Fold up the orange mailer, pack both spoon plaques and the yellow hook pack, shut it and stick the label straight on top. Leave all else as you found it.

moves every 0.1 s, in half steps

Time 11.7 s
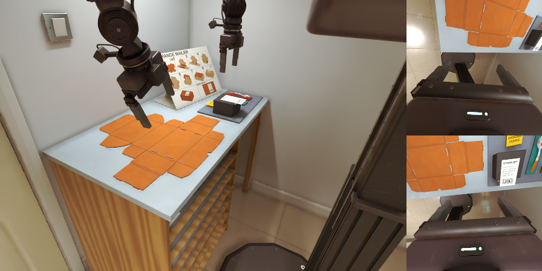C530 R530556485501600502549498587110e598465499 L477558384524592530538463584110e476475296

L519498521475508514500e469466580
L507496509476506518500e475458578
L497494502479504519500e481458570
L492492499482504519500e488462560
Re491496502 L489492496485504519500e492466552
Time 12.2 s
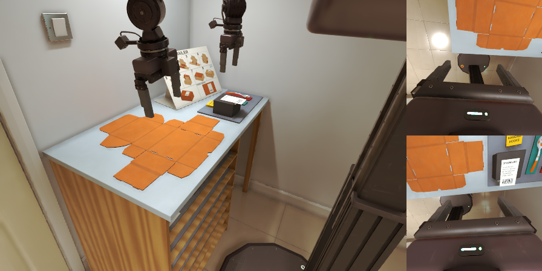C530 R531556485501600502549498587110e598464498 L478557389509599506548491587110e470464315

Re493506501 L488494494487502515500e494472541
L489494493491500512500e499478531
L492494496495500509500
L498496494
hold
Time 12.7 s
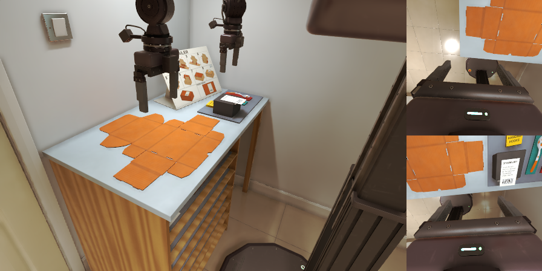C530 R531556485501600502549498587110e599465498 L476556388499600498549503587110e470459322

hold
hold
L502500499
hold
R502504499 L502504499
R502514499e492516499 L500514497e501516504
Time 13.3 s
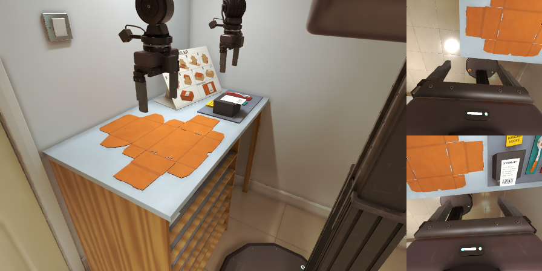C530 R531556485501600502549498587110e598465498 L476556388499600498549503587110e470459322

R502526496e492530499 L502528496e501530504
R502536496e493540501 L502536496e500540503
R500544497e492542499 L500544497e501544504
R502550499e490548500 L500552497e499550506
R502548499e492548499 L502550499e501550507
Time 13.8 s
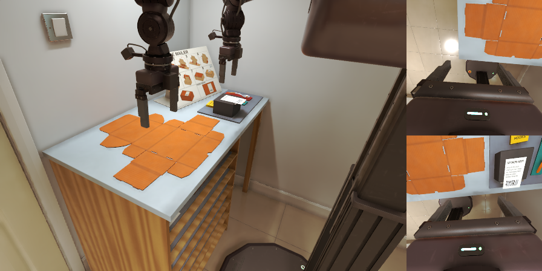C530 R531566485501600502549498587110e598476498 L476566388499600498549503587110e470470322

R502542496e492544499 L502542499e501544504
R502542496e492544499 L502542496e501544504
R500538497e493542501 L502540496e500542503
R502536499e493542501 L500538497e500542503
R502542499e493544501 L500542497e501546504
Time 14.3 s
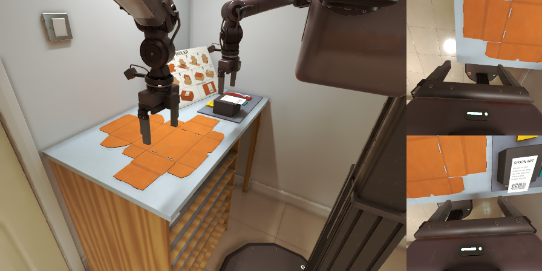C530 R531580485501600502549498587110e598487498 L476580388499600498549503587110e470482322

R500542497e493546501 L502542499e501546504
R500542497e493546501 L502542499e501546504
R503540498e493546501 L500542497e500544503
R503542498e493546501 L502542496e500546503
R500542497e493546501 L502542496e500546503
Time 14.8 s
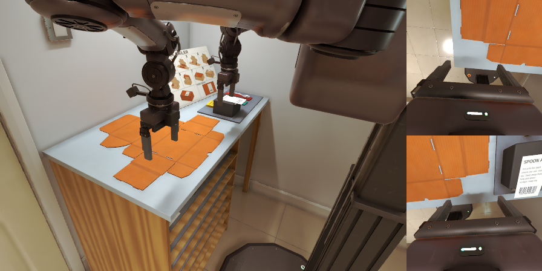C530 R531592485501600502549498587110e598500498 L476592388499600498549503587110e470494322

R500540497e493544501 L502542499e501544504
R502534499e494542499 L502534499e501542504
R502524499e494534499 L500524497e500530500
R502510496e494518499 L500512497e500514500
Le500504503
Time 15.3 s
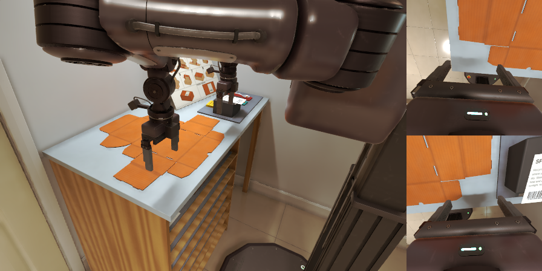C530 R531600485501600502549498587110e598509498 L476600388499600498549502587110e470503322

hold
R502500499
hold
R502500499500500500460 L502500499500500500460
R500512497500500500460 L504512499500500500460
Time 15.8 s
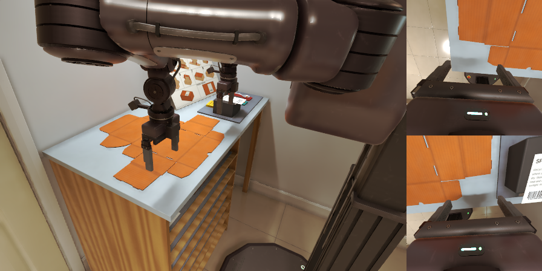C530 R531600485501600502549498587110e599509498 L476600388499600498549503587110e470503322

R501532494502498499460 L506534501500500500460
R499552493502498499460 L507552502
R498562491500498500460 L511562504500498500500
R499562493500498500460 L512562506500498500460
R501558492500498500460 L509558505500498500460
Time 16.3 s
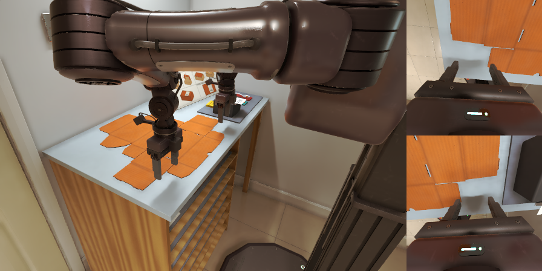C530 R530614484502600502548497588057e594514498 L478614389499600497548503588067e470511326

R500548490 L508548504501500502463
R497538490 L508540504501500502500
R497530492 L505532506e503516520
R498528491 L504530505e503514520
R499520493e483502498 L502520503
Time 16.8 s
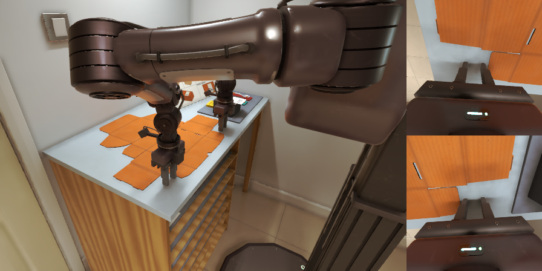C530 R530625482502600502547497588030e590519497 L479625391499600497548503588030e471517331

R499508496e486500498
hold
hold
hold
R498506491 L505506504
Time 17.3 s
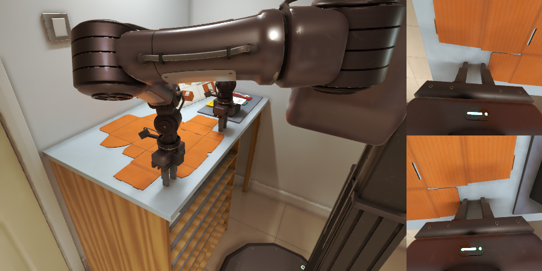C530 R529625482501600502547497588029e590518497 L479625391498600498548503588030e471517331

R495504486 L507504509
R492502481 L510502513
R491500479 L512500516
hold
R499500486 L505500496
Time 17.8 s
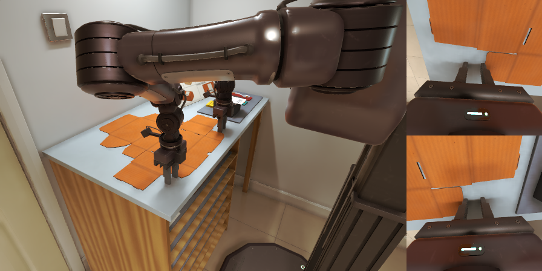C530 R528625480502600503548497588029e588519497 L481625394498600497548503588030e471517333

R503500465 L509500475
R509500440 L516500449
R513500419 L520500431
R512500412 L522500424e499492440
R514500411 L524500423e502488440
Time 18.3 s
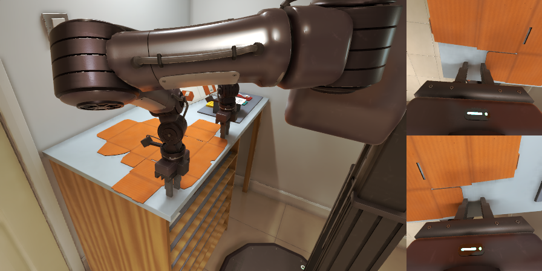C530 R531625465502600504548496588029e586521496 L484625378498600497548503588030e470516321

R514500413 L524500426
R513502419 L521500433
R510502429 L519502442e514514433
R508502451 L513502465e512518457
hold
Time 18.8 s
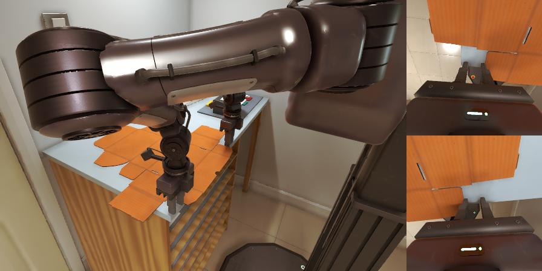C530 R534625451502600504548495588028e581524494 L487625364498600497548503588030e473517305

R499502483 L506502498
hold
R499500486
R499484483
R496466478
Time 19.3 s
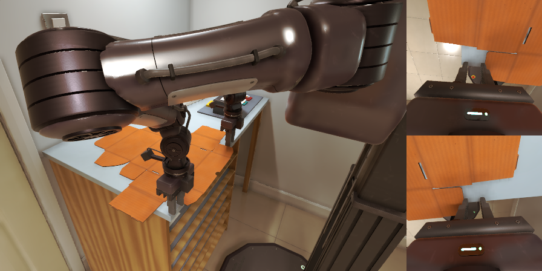C530 R534623450502600504547495588028e580524494 L487625364498600497547504588029e473517305

R485450471e482482499
R479444460e469478496
R471450444e450478488
R463462430e430474478
R460486422e415476465
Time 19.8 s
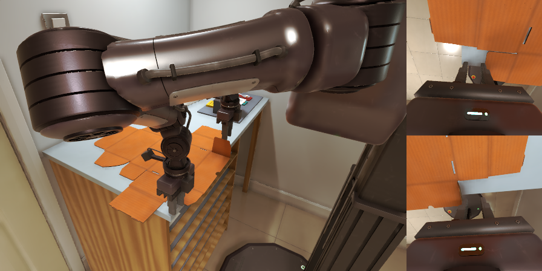C530 R528611438502600503547497588030e570517492 L487625364498600497547504588030e473517305

R463508430e417490458
R470528442e434514458
R476546453e451528462
R487552470
R495546486
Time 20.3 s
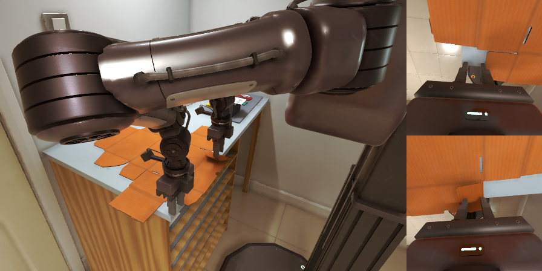C530 R521621425502600503547497588030e553521482 L487625364499600498548503588030e473517304

R500526497
R504504502
R510486513
R516468528
R528458549
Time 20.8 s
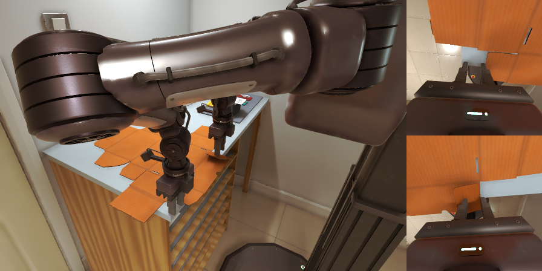C530 R523618429502600502547497588030e556520484 L487625364499600498548503588030e473517304

R538464565
R531508557
R517552532
R502552499
R490530477
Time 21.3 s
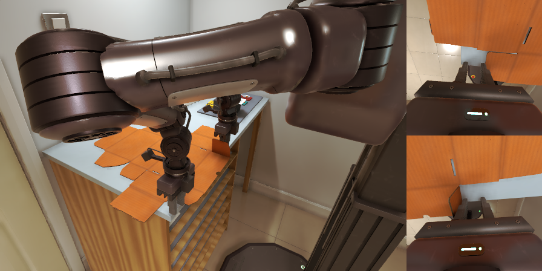C530 R527624437502600502547497588030e565521489 L488625364499600497548503588030e473517305

R491512479
L503498500
L502484503
L506466508
L510450520
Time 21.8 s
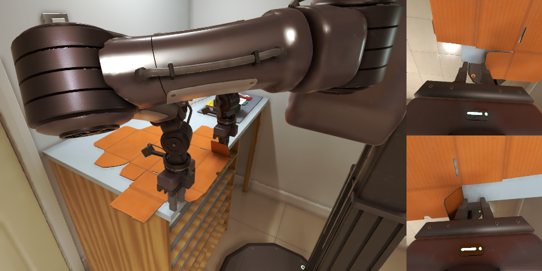C530 R527625436502600503547496588029e563522488 L488621365498600497548504588030e473516304

L516444531
L527448548
L534460563e485486559
L539484573
L538508569
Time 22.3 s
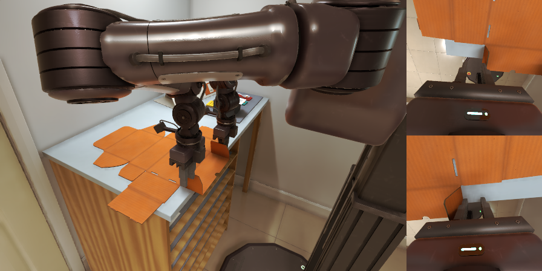C530 R527625436502600503547497588030e563523488 L496611379499600497548503588030e470512317

L535528559
L530546548
L518552529
L508546514
L504528502
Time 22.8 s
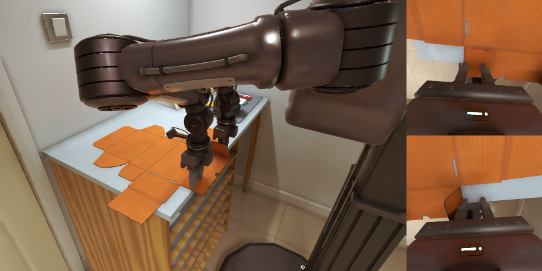C530 R526625436502600502547497588030e563523488 L501623388499600497548503588030e471521331

R502498499 L500506497
R504494505 L495486486
R506486511 L489468473
R509468515 L480454458
R512452516e518464516 L470452442
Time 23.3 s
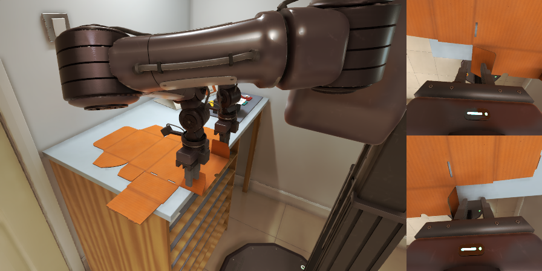C530 R528620438502600502547497588030e566520490 L497616382499600498548503588030e471518324

R510446513e513458513 L473466442
R506452508 L479482453
R502472503 L486494473
hold
hold
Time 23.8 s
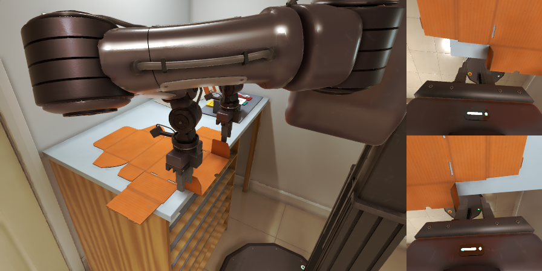C530 R529612440502600502547497588030e568514492 L493612373499600498548503588030e471514312

hold
hold
hold
R502498496 L503498498
hold
hold
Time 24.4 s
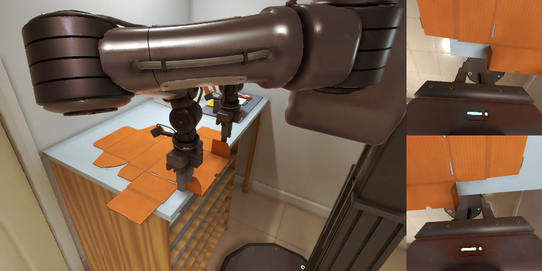C530 R529612440502600502547497588030e568514492 L493612373499600497548503588030e471514312

hold
R488502514 L476502498
R472504532500502500500 L448504498500502500500
R454506551 L420506501
R438508566500502500500 L399508507500502500500e498488501
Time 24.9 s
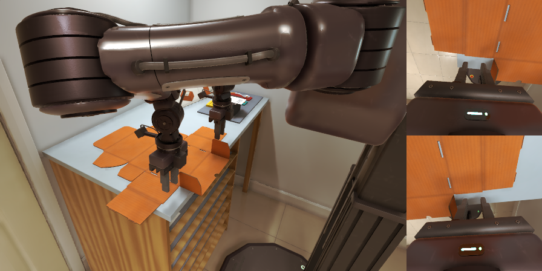C530 R521614448502600502548497588030e569514492 L479614373499600497549503587030e472513310

R425504576 L388504516
R417500579e473490488 L386500526
R416500581e460492481 L387500530
R415504579e452500474 L389502533
R419520568 L400520535
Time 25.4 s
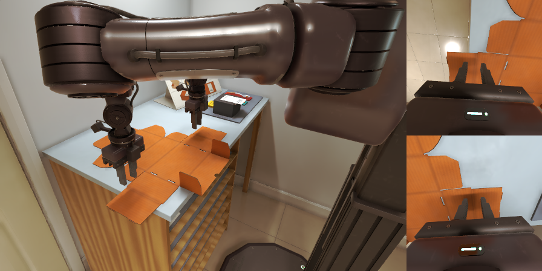C530 R497615470502600502549497587030e561512488 L448615382499600497549503587030e470512319

R428538554 L416538535
R452546530 L450546526
R473544508 L479544519
R487528490 L502528516
R492510481 L512510516
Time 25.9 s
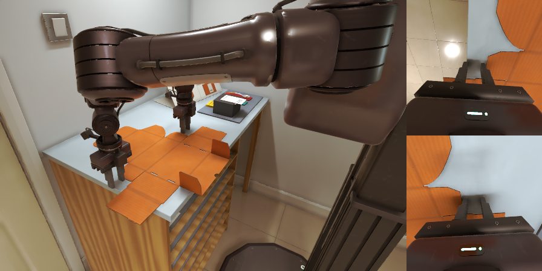C530 R487625475502600502549497587030e551519480 L438625388499600497549503587030e471519333

R494502482 L511502511
hold
hold
R499484488
R495466484
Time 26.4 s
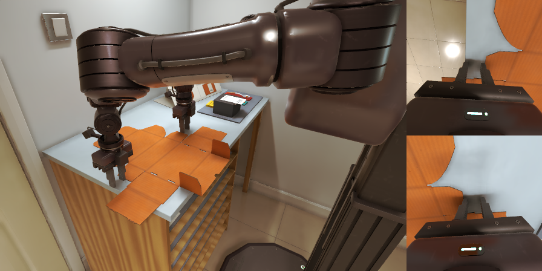C530 R487623474503600503549496587029e550519479 L438625389498600497549504587029e471519334

R488450474
R482446464e485472491
R473450445
R464460431
R460486422
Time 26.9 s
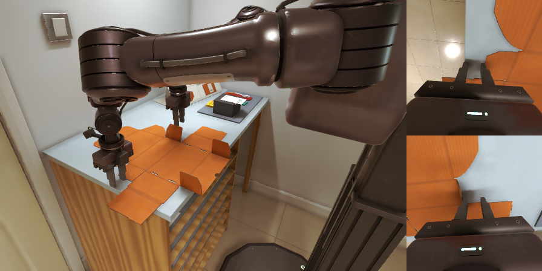C530 R480610463502600503549497587030e546512477 L439625389498600497549504587030e471519334

R465512429
R469530438
R476546450
R487552470
R496546485
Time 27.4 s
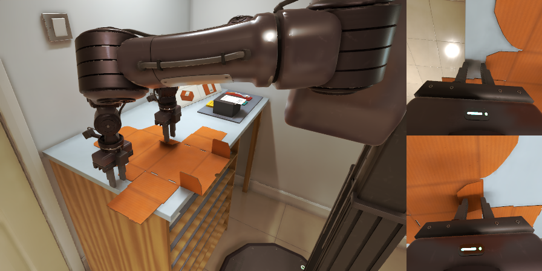C530 R473621450502600502549497587030e537519465 L439625389499600497549503587030e471519334

R502526496
R504506502
R510486513e503486508
R519468528
R531456552
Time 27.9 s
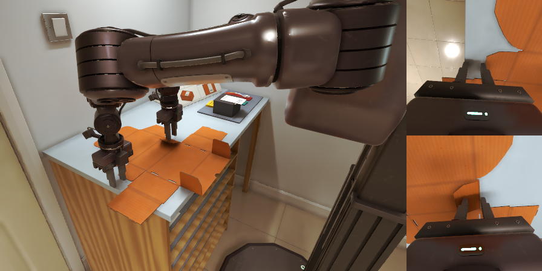C530 R475618453502600502549497587030e538518467 L439625389499600497549503587030e471519334

R539464566
R532508554
R519552528
R503552498
R490528477
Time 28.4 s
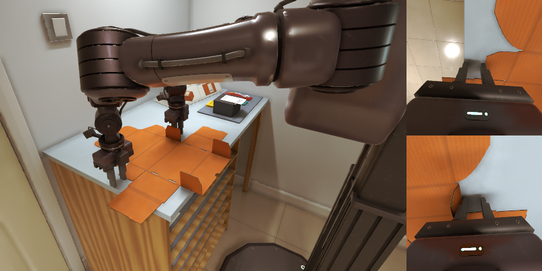C530 R480624462502600502549497587030e544520473 L439625389499600497549503587030e471519334

R491510479
L504498502
L506484505
L507466509e498478504
L512450519
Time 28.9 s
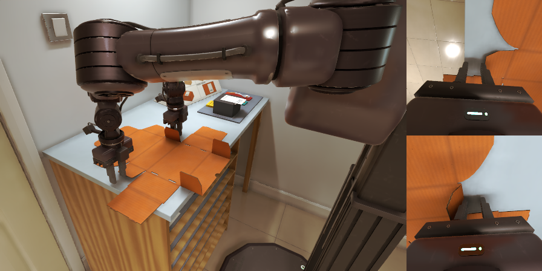C530 R479624461502600503549496587029e542521471 L439621390498600497549504587030e471517334

L519444531
L530450548
L538462562
L544484572
L541508569
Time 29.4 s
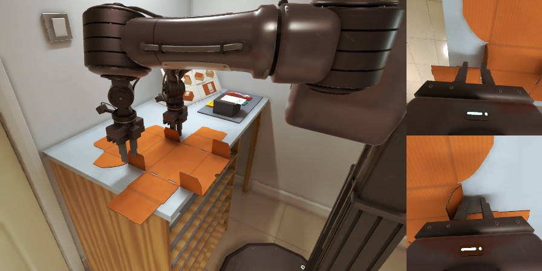C530 R479624460502600503549497587029e542521471 L447611404499600497549503587030e472512341

L535530559
R501504494 L530548545
L518552526
L510546513e518524529
L504526502
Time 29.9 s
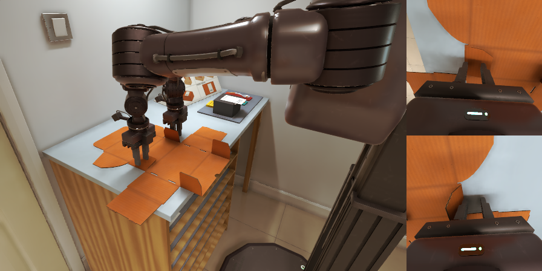C530 R479624460502600502549497587030e542521471 L452623413499600497549503587030e476520353

L502504496
R504498502 L496486485
R509490508 L488468474
R511468514 L476454456
R512450516e508466517 L473450442
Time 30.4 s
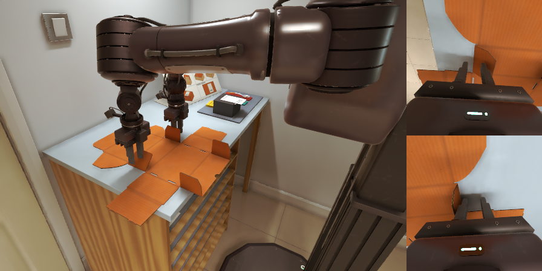C530 R480620463502600502549497587030e544519473 L448616406498600497549503587030e474516346

R513446513e509466515 L473464442
R508450507 L478480452
R505472504 L489492473
L497498492
R503500500
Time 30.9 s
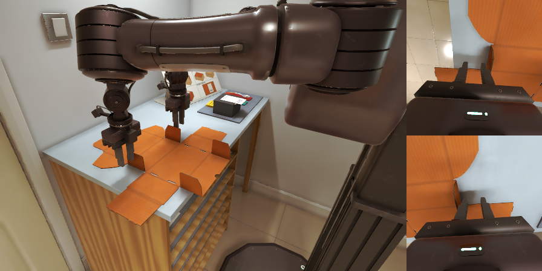C530 R481612464502600502549497587030e546513477 L444612398499600497549503587030e471513337

hold
hold
R514486489498488501540 L521486491502514499540
R524474479498472501540 L539474482502528499540
R530468467498458501540 L555468480503540500540e493474465
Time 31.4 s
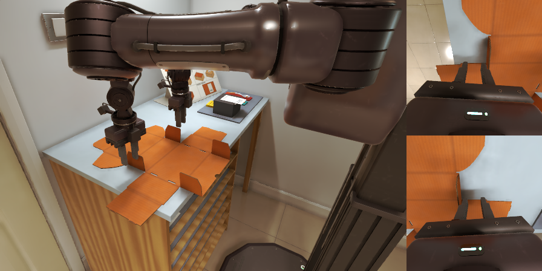C530 R484609461501600502536498593031e548511479 L449609396499600498561502579039e470511333

R532470460497448500540 L568470483503550500540e495470468
R526480459497442500540 L571482490501556502540
R518492458498440501539 L567494498500556503530
R514500456500440500500e487484493 L566500504500556503500
R514500456500440500500e485484487 L566500507500556503500
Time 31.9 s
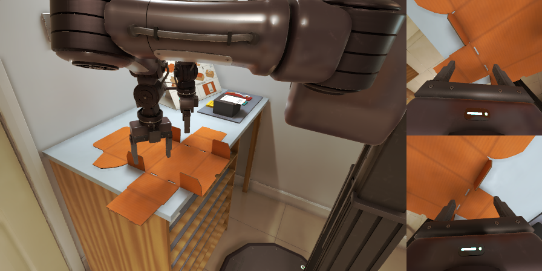C530 R490606450500600501480499598090e550506480 L468606395496600501593503537090e470505328

R514500456500440500500e486486488 L567500508499556506500
R514500456500440500500 L569500507499554506500
R515500458500440500500 L569500507501554504500
R514504459500440500500 L571504506501556504500
R512522463500444500500 L581516503499556508500e505498539
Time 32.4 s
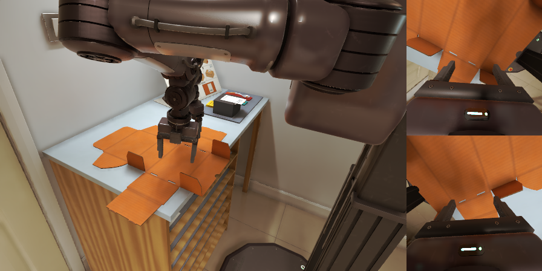C530 R493607438500600501430499571090e546503477 L487607397492600504598509485090e470504332

R511544471500452500500e478512479 L592530497500552513500
R509564483500462500500 L598540495502546516500
R505572491500472500500 L592548492504538515500
R505568494500484500500 L561558493503524510500
R502550496500494500500 L523556500502510506500
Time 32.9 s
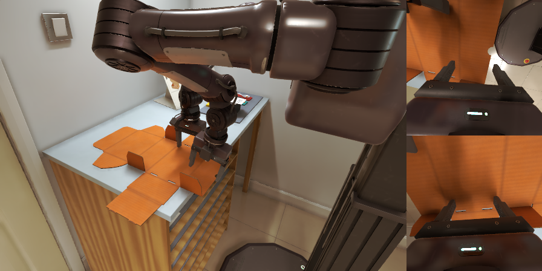C530 R494624435500600501413500549090e541510472 L508620396482598510586520453090e473510347

R502528499500498500500 L495538506
R502516499 L483516511
R502518499 L485504507
hold
L498500501
hold
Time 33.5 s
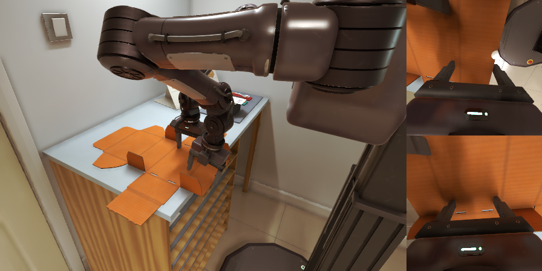C530 R494625435500600501413500549090e541512471 L505624398482598510585521452091e474514348

hold
L496482501
L492464503
L485452507
L477446513e494462489
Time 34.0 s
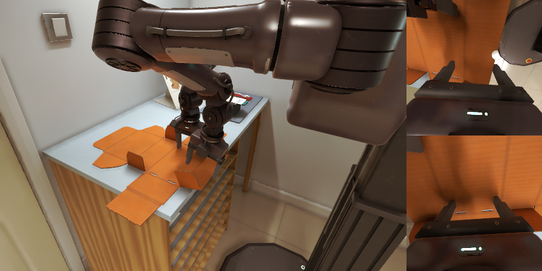C530 R494625435500600501413500549090e541512471 L504616398482598510586520452091e473510346

L466446519e496460488
L458452525500500500500e497462487
L449474529497500492500e497476487
L443502531493500485500
L448528528490500480500
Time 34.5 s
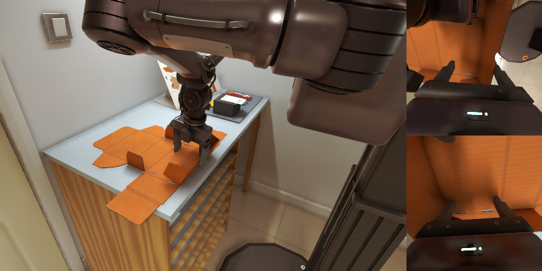C530 R494625435500600501413500550090e541512471 L493610405492600505587510451091e472503343

L463544521488500479500
L475552514489500483500
L485552507493500488500
L492550503497500492500
L496548501498500497500
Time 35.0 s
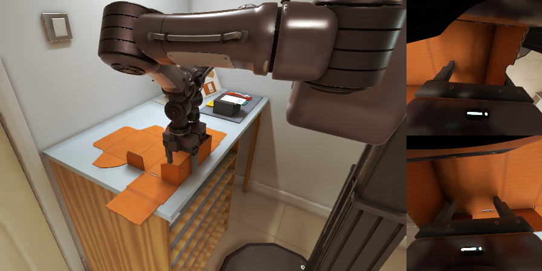C530 R494625435500600501413500549090e541512471 L488624407505600497587494451090e474512349

L496526501
hold
L497514500
hold
R502514499500498500520
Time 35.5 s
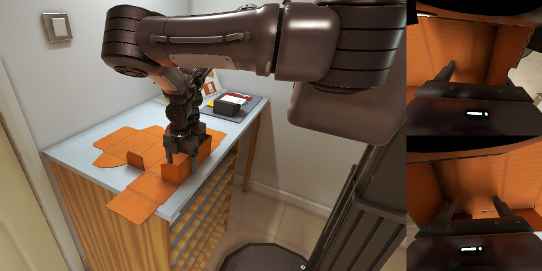C530 R494625435500600501413500549090e541512471 L488624407503600497587496451090e474513349

R497492502
R486466508499500498500 L497514500498500494500
R452454530494500492500
R424460549489500483500e463484455
R424472549490500480500e452494431
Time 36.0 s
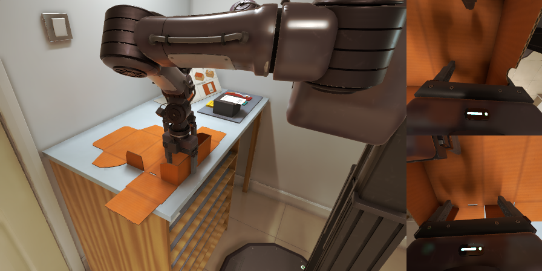C530 R482617442509599495414510549110e538508467 L488624408504600498587496451090e474513349

R435478543492500483500e453508423
R446484542493500488500e456522418
R475490542495500494500e477522454
R512500544498500497500e502514506
R524506534 L502514496496500495500
